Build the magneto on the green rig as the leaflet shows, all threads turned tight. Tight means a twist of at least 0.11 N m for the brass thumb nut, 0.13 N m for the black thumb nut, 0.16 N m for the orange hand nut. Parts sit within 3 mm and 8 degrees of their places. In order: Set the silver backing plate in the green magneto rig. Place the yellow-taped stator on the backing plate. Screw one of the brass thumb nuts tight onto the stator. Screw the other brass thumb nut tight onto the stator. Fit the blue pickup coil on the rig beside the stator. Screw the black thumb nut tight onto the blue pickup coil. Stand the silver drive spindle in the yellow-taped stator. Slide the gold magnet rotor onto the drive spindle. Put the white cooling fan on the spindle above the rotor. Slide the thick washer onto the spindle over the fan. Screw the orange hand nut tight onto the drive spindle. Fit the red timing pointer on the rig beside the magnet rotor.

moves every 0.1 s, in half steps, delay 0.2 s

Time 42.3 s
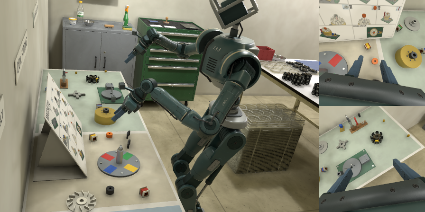C525 R469652733439579508513500599110e558639770 L464672577440580507511500599046e556653543

B556471455
B552474459
B546477464
B539481470
B529485476
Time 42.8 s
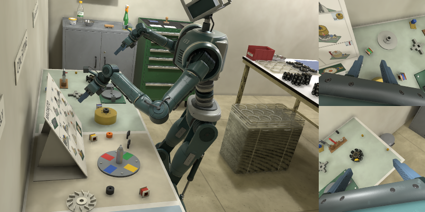C525 R453652767441579518529500596110e548639789 L423672614442580516527500596046e509653565

B519491485
L504498498 B508496493
hold
hold
hold
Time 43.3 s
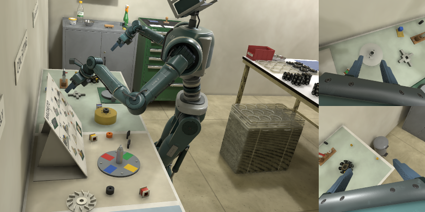C525 R449652781442579522535500594110e545639795 L409673630443580520533500594046e496653573

hold
hold
hold
L499516503
L495536507
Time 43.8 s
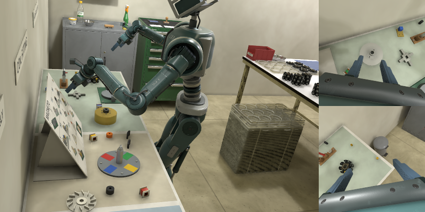C525 R450652781442579522535500594110e545639795 L410672630443580520533500594046e496653573

L487550511500502500500
L483552510
L483544510
L484530508
L488514503
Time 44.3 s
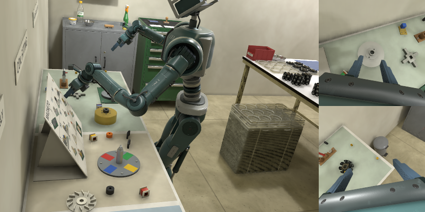C525 R450652781442579522535500594110e545639795 L407683632444580520534500594046e496656576

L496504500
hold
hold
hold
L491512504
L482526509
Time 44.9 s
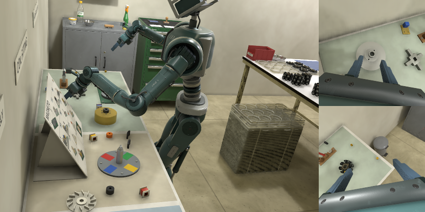C525 R450652781442579522535500594110e545639795 L405686632443580520534500594046e496656577

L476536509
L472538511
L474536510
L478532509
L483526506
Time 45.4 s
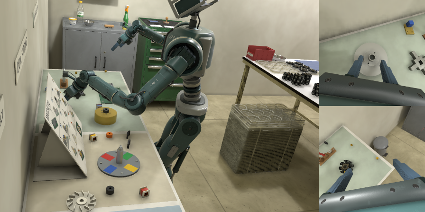C525 R450652781442579522535500594110e545639795 L400694635444580520534500594046e493657583

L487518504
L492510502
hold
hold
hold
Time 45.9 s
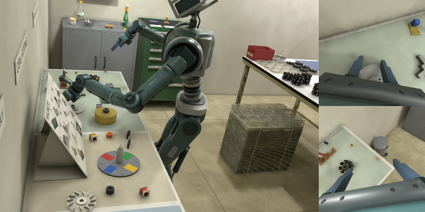C525 R450652781442579522535500594110e545639795 L396699636444580520534500594046e492657586

hold
L512484497
L523468493
L532460489
L544460490
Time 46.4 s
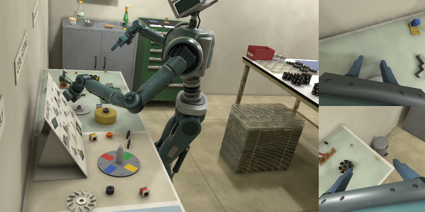C525 R450652781442579522535500594110e545639795 L398697635443580520534501594046e493657584

L570468493
L596476496
L601484498
L590488499
L569492500
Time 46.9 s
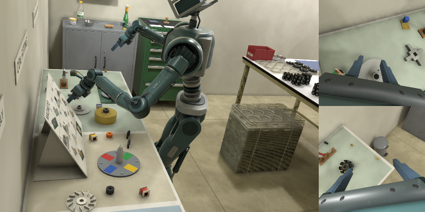C525 R450652781442579522535500594110e545639795 L416688633443580520534500594046e504658572

L547496500
L522498500
L507500501
hold
hold
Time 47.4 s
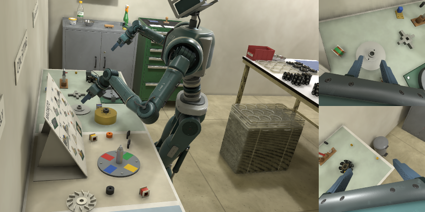C525 R450652781442579522535500594110e545639795 L429686633443580520534500594046e509659567

L490512503499500498500
L478526506
L471536509499502498500
L470538512
L474536510
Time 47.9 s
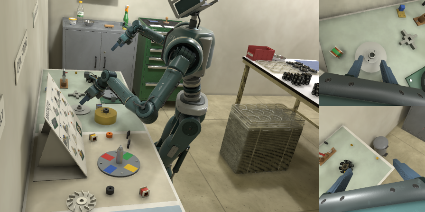C525 R450652781442579522535500594110e545639795 L425691635444581520534500594046e508660570

L478532509
L480524505
L487516504
L494508501
L498504501
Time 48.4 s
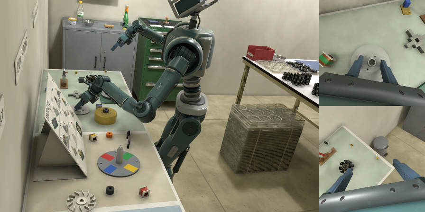C525 R450652781442579522535500594110e545639795 L420699637444581520535501594046e506662575

hold
hold
L500500500502500499460
L500498500502500499460
L500500500500500500460
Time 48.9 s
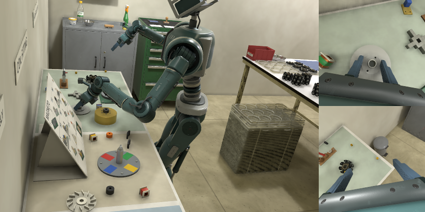C525 R450652781442579522535500594110e545639795 L420699637445581521535500594042e506662575

L500500500498500501467
hold
hold
L500496500
L500480500
L503456505500502500500
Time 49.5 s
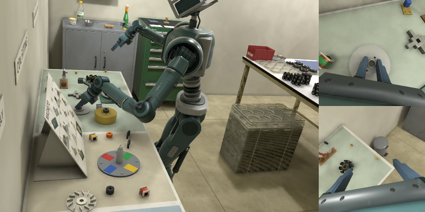C525 R450652781442579522535500594110e545639795 L420699637445581520535500594023e505662575

L513430518500506500500
L526414536500512500500
L535406554500516500500
L545410570500522500500
L557434586500526500500
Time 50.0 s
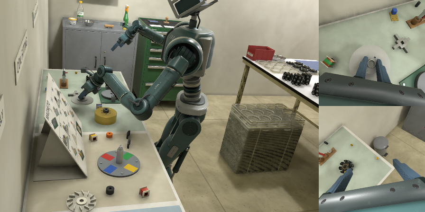C525 R450652781442579522535500594110e545639795 L424681644446581524542500591023e500658575

L566464599500530500500
L570486608502534499500e484516554
L570496608502534499500
L572502607500534500500
L571504606500532500500
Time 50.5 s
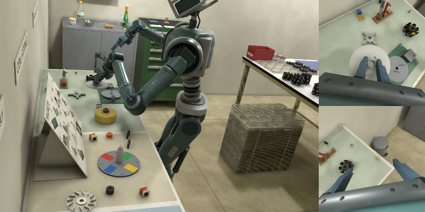C525 R450652781442579522535500594110e545639795 L441671670455581539565500576023e494660587

L563510594502530499500
L553518579502524499500
L531528545500514500500
L513534518500506500500
L503524501
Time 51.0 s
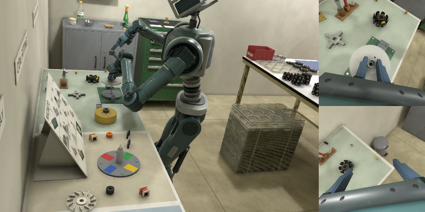C525 R450652781442579522535500594110e545639795 L456675693466581548581500558023e492662600

hold
hold
L500498500
L498500501
L499506503501500502500
L498514505502502504500
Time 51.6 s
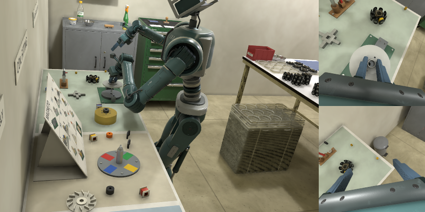C525 R450652781442579522535500594110e545639795 L456678693466581548582500558023e493663600

L499518503
L500518500
L500516500
L500512500
L500506500
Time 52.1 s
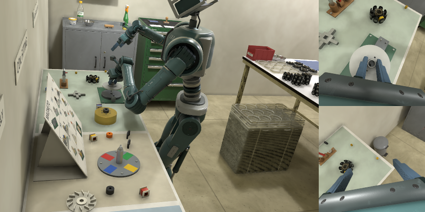C525 R450652781442579522535500594110e545639795 L456683694465580549582501557023e495665599

hold
hold
hold
L500514500
L499530498
L500538500
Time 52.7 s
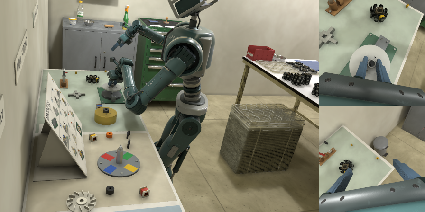C525 R450652781442579522535500594110e545639795 L456684694465580549582501557023e496665599

L498550501
L498532501
L500518500
L500510500
L500506500
